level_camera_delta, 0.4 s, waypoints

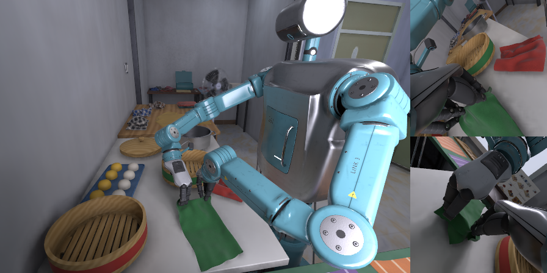R -57 433 535, 2 100 -5, 42 -5 -90, 0, tips 14 44 125, 22 49 125, 4 48 125. L 15 433 568, -2 100 3, 41 3 -91, 0, tips 13 -38 125, 21 -50 126, 5 -52 126. Base. Camera 1274, 1 36 93, 100 -3 0

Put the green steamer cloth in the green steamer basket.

R502508502501500500501t505531487i496480491m501492495 L501501500495500513500t505470487i499520490m500509495 B500500500
